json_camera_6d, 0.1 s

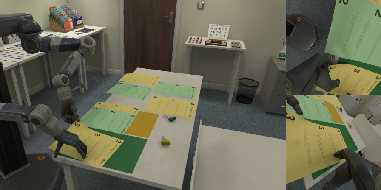R -327 265 1025, -13 93 36, 94 0 34, 96, tips 15 -12 123, 21 106 124, 4 107 125, -12 107 122, -28 104 102. L -343 146 1204, 52 73 -44, 28 -64 -72, 25, tips 15 -19 124, 15 -74 126, 6 -44 74, -10 -40 66, -22 -39 59. Base. Camera 1490, 3 -89 -45
{"right": {"position": [-0.327, 0.265, 1.025], "rotation": [-0.317, -0.377, 0.870, 0.940, -0.002, 0.342], "gripper": 0.096, "thumb": [0.015, -0.012, 0.123], "index": [0.021, 0.106, 0.124], "middle": [0.004, 0.107, 0.125], "ring": [-0.012, 0.107, 0.122], "little": [-0.028, 0.104, 0.102]}, "left": {"position": [-0.343, 0.146, 1.204], "rotation": [0.805, -0.250, 0.538, 0.283, -0.636, -0.718], "gripper": 0.025, "thumb": [0.015, -0.019, 0.124], "index": [0.015, -0.074, 0.126], "middle": [0.006, -0.044, 0.074], "ring": [-0.010, -0.040, 0.066], "little": [-0.022, -0.039, 0.059]}, "base": [0.000, 0.000, 0.000]}

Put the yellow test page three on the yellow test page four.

{"right": {"position": [-0.328, 0.266, 1.025], "rotation": [-0.317, -0.379, 0.870, 0.939, 0.005, 0.344], "gripper": 0.096, "thumb": [0.015, -0.012, 0.123], "index": [0.021, 0.106, 0.125], "middle": [0.004, 0.107, 0.125], "ring": [-0.012, 0.107, 0.122], "little": [-0.028, 0.104, 0.102]}, "left": {"position": [-0.344, 0.147, 1.205], "rotation": [0.805, -0.250, 0.538, 0.283, -0.636, -0.718], "gripper": 0.023, "thumb": [0.015, -0.022, 0.124], "index": [0.015, -0.071, 0.126], "middle": [0.006, -0.044, 0.074], "ring": [-0.010, -0.040, 0.066], "little": [-0.021, -0.040, 0.059]}, "base": [0.000, 0.000, 0.000]}
